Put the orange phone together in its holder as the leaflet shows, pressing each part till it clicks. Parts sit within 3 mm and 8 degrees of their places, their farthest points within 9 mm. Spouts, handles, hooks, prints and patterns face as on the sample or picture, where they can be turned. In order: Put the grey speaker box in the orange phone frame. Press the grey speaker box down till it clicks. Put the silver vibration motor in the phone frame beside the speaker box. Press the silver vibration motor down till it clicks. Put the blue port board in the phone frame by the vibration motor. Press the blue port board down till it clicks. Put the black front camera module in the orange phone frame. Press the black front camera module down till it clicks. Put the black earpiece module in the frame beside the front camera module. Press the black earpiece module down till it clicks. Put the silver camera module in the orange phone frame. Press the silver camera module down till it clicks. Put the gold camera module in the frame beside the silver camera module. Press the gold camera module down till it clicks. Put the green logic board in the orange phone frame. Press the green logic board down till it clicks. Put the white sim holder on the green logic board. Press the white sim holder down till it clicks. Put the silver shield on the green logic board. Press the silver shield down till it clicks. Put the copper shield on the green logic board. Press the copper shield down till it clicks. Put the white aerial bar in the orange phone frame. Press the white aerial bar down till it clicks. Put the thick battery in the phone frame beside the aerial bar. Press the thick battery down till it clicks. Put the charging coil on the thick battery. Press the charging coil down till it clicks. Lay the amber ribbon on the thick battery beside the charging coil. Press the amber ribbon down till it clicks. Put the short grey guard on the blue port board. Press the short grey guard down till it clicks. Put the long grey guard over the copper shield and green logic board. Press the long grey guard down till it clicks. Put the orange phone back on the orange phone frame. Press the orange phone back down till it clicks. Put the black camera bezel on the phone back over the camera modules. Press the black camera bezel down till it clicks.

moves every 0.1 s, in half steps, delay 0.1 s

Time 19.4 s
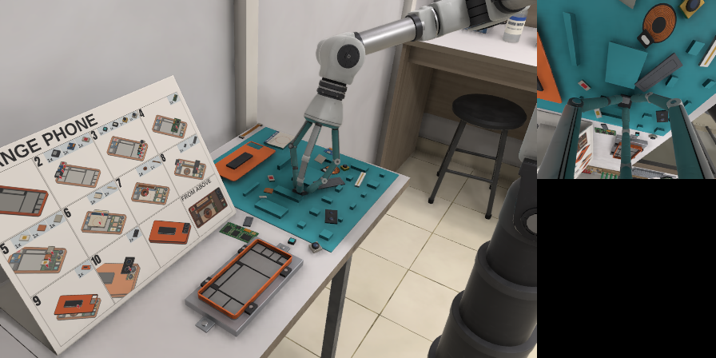C535 R524653461475591467563490423019t500485698i515508698m486507698e623566515

R501496497t500505499
R501490497
R501482497
R501472497t500502500i494497499m506498499
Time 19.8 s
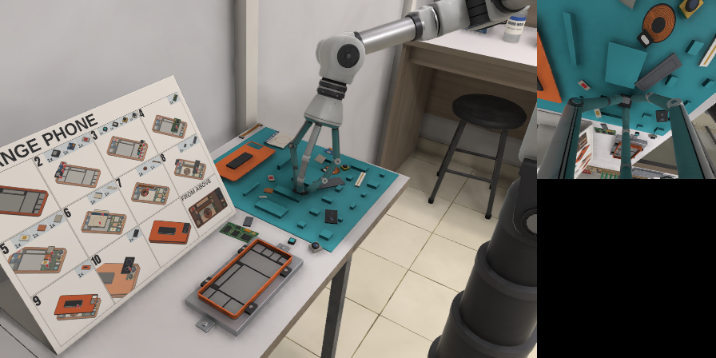C535 R524652461475591467564490423019t500485698i515508698m486507698e623566515

R501466497
R501464497
R501472497t500503499
hold
